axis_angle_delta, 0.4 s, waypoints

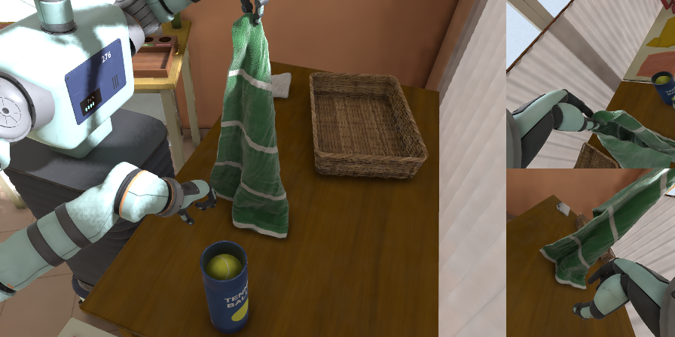R 439 -172 952, 7 12 -99, 47 87 14, 26, tips 13 13 105, 13 66 105, 5 37 63. L 474 17 1274, 8 -3 -100, -93 35 -9, 0, tips 13 -38 105, 14 -52 106, 5 -38 53. Base. Camera 688 -555 1514, -25 67 -70, 94 35 0

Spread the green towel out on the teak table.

right position: 0.0 0.0 0.0; gripper: 2.6; thumb: 0.0 0.1 0.0; index: 0.0 0.0 0.0; middle: 0.0 0.0 0.0
left position: -0.1 0.2 0.4; rotation: 0.26 -0.15 0.95 0.5; gripper: 0.0; thumb: 0.2 -1.6 -0.6; index: 0.1 1.6 -0.5; middle: 0.0 0.0 0.0
base: 0.0 0.0 0.0
